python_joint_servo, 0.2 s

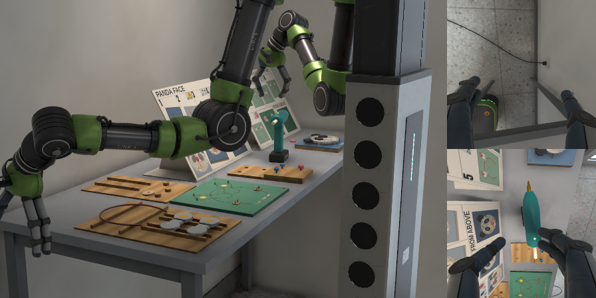R joints 36 2 130 30 -102 143, 418 -403 229, 0 -2 -100, -97 -26 1, 51, tips 0 -35 145, 12 34 147, -12 34 147. L joints 62 11 88 39 -72 112, 391 646 67, 12 12 -99, 99 -1 12, 126, tips 0 75 145, 12 -74 147, -12 -74 147. Torso joints 683. Base. Camera -563 1332 495, 55 -81 -23, -83 -56 0
right.servo_j([0.631, 0.040, 2.267, 0.520, -1.782, 2.496])
right.gripper.move(0.051)
right.move_thumb(0.000, -0.035, 0.145)
right.move_index(0.012, 0.034, 0.147)
right.move_middle(-0.012, 0.034, 0.147)
left.servo_j([1.081, 0.189, 1.538, 0.689, -1.258, 1.950])
left.gripper.move(0.126)
left.move_thumb(0.000, 0.075, 0.145)
left.move_index(0.012, -0.074, 0.147)
left.move_middle(-0.012, -0.074, 0.147)
torso.move(0.683)
base.move(0.000, 0.000, 0.000)

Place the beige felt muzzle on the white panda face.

right.servo_j([0.471, 0.004, 2.291, 0.545, -1.787, 2.490])
